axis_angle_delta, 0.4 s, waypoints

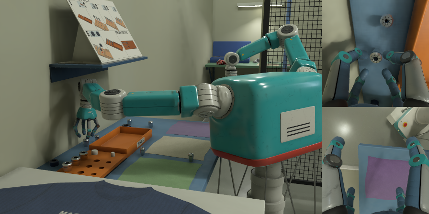R 434 -213 142, 0 0 -100, 0 100 0, 126, tips 0 -73 123, 72 0 123, 0 72 123, -72 0 123. L 553 528 56, 9 6 -99, -9 -99 -7, 39, tips 0 26 123, 26 0 123, 0 -27 123, -27 0 123. Base. Camera -801 1007 488, 82 -53 -22, -54 -84 -1

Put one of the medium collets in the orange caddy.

right position: 0.0 0.0 0.0
left position: 0.0 0.2 -2.8; gripper: 4.0; thumb: 0.0 0.0 0.0; index: 0.0 0.0 0.0; middle: 0.0 0.0 0.0; ring: 0.0 0.0 -0.1
base: 0.0 0.0 0.0
